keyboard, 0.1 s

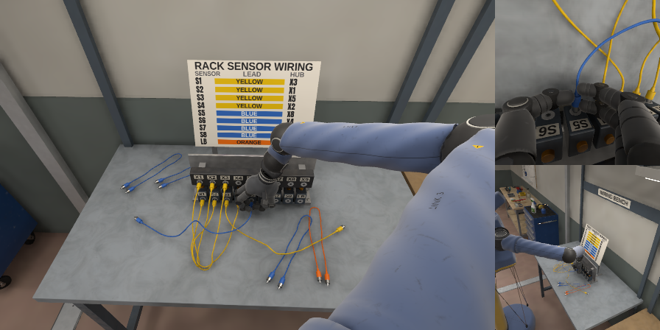R 8 816 612, -29 96 5, -96 -29 1, 4, tips 0 -16 159, 15 8 160, -15 13 161. Base. Camera 853, 0 70 72, 100 0 0

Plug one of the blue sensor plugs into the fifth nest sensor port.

> f1 w2 x4 thumb 0 -2 1 index 0 1 1 middle 0 2 0
